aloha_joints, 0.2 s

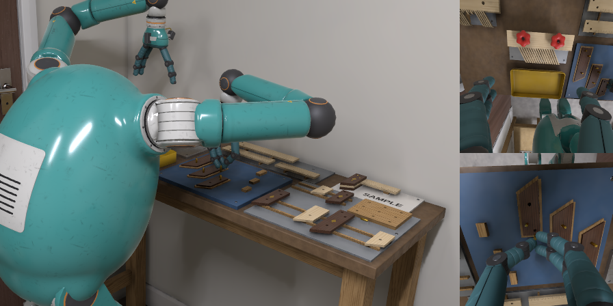R joints 96 63 -62 126 95 -91 -5, 385 -124 48, -3 6 -100, 2 100 6, 0, tips 0 -8 145, 12 7 147, -12 5 145. L joints 123 74 -65 106 -65 106 -25, 439 198 237, 0 0 -100, 0 -100 0, 126, tips 0 75 145, 12 -74 147, -12 -74 147. Torso joints 416. Base. Camera -848 -1065 640, 75 56 -34, 61 -79 5
[2.140, 1.291, -1.143, 1.855, -1.134, 1.852, -0.436, 1.00, 0.000, 0.075, 0.145, 0.012, -0.074, 0.147, -0.012, -0.074, 0.147, 1.680, 1.107, -1.079, 2.203, 1.664, -1.588, -0.080, 0.00, 0.000, -0.008, 0.145, 0.012, 0.007, 0.147, -0.012, 0.005, 0.145, 0.416, 0.000, 0.000, 0.000]

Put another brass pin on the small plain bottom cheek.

[2.140, 1.292, -1.142, 1.856, -1.134, 1.852, -0.436, 1.00, 0.000, 0.075, 0.145, 0.012, -0.074, 0.147, -0.012, -0.074, 0.147, 1.671, 1.105, -1.083, 2.202, 1.653, -1.580, -0.083, 0.00, 0.000, -0.004, 0.144, 0.012, 0.002, 0.145, -0.012, 0.004, 0.145, 0.416, 0.000, 0.000, 0.000]
